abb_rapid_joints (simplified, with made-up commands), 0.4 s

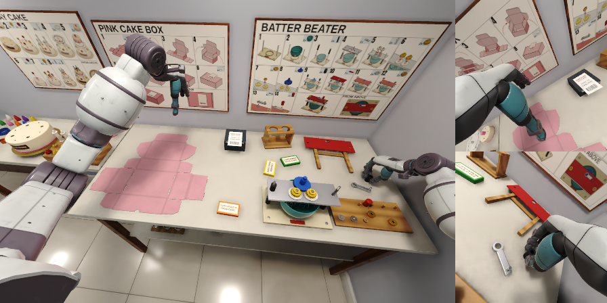R joints 28 48 -9 67 67 -56 -32, 685 -626 34, 1 0 -100, 96 26 0, 11, tips 21 41 153, 34 72 155, 9 72 154. L joints 53 39 -26 103 39 -92 28, 743 286 348, 0 0 -100, -100 0 0, 119, tips 21 13 152, 30 -130 154, 6 -130 154. Torso joints 568. Base. Camera 107 9 748, 68 8 -73, 12 -99 0
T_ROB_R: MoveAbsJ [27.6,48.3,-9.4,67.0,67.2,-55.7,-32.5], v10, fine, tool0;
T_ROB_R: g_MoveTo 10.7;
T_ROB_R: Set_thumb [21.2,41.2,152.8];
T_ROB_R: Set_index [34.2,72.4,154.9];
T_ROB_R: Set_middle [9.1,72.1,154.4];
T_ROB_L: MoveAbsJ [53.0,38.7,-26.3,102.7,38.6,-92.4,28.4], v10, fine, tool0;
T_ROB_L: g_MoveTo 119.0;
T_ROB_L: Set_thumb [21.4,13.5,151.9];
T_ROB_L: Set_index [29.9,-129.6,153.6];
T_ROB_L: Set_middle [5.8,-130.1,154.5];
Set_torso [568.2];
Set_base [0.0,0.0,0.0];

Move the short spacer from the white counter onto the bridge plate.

T_ROB_R: MoveAbsJ [25.6,50.7,-8.4,73.1,69.1,-58.7,-31.9], v100, fine, tool0;
T_ROB_R: g_MoveTo 0.0;
T_ROB_R: Set_thumb [22.2,52.3,149.7];
T_ROB_R: Set_index [33.0,66.7,153.3];
T_ROB_R: Set_middle [8.8,67.4,152.4];
T_ROB_L: MoveAbsJ [52.9,38.7,-26.3,102.8,38.7,-92.4,28.4], v10, fine, tool0;
Set_base [0.0,0.1,0.0];
